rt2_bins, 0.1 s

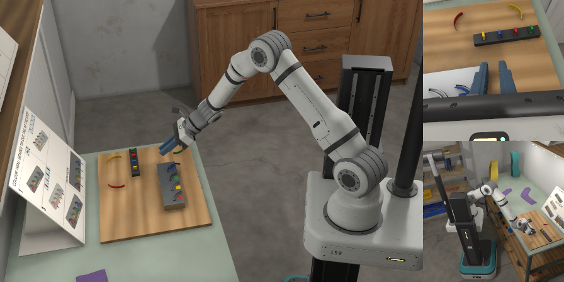R -189 -628 861, 24 -73 -64, -95 -31 1, 16. Base. Camera 1150 -166 1877, -80 -17 -57, -19 98 -4

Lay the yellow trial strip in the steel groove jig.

0 125 107 127 127 127 122 219 128 128 128
